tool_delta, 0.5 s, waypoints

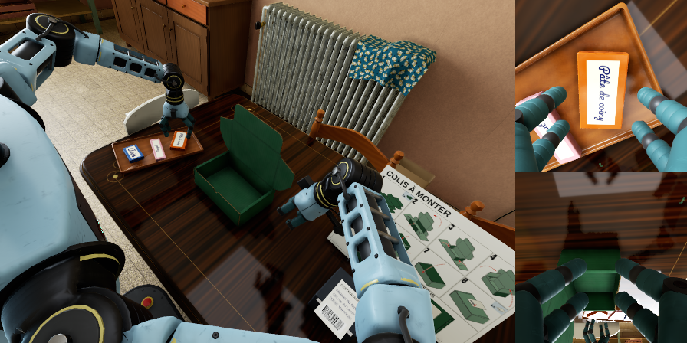R 151 525 374, -29 91 31, -72 1 -69, 25, tips 19 -21 131, 19 20 131, -19 21 131, -19 -21 131. L -220 654 794, 0 100 0, 100 0 2, 64, tips 19 41 131, 19 -39 132, -19 -40 132, -19 39 131. Base. Camera 715, 9 72 69, 99 -13 0

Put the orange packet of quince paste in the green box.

R500499500500500500501t500500500i500500500m500500500r500500500 L494502542500500501506t500503500i500496500m500496500r500505500 B500500500
